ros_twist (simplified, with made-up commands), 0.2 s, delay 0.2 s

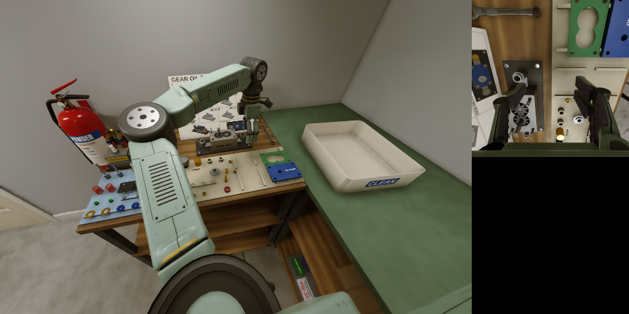R 750 -228 111, 0 0 -100, -100 6 0, 86. Camera 234 -23 511, 68 -20 -70, -28 -96 0

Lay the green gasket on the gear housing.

twist: {linear: {x: -0.144, y: -0.169, z: -0.070}, angular: {x: 0.00, y: 0.00, z: 0.00}}
gripper: {position: 0.086}
